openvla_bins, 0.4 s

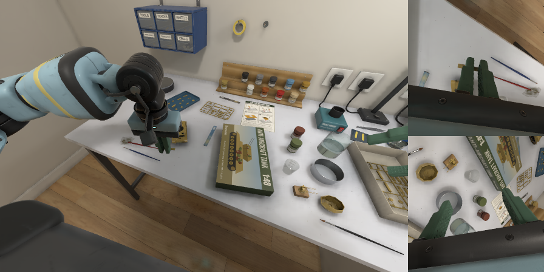R 362 38 283, -49 28 83, -67 -73 -15, 78. L -114 36 416, 0 69 73, -100 -5 5, 8. Base. Head 16 46. Camera 429, 0 -69 -72

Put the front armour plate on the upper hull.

128 128 128 128 128 128 182 128 128 128 128 128 128 18 115 109 132 128 128
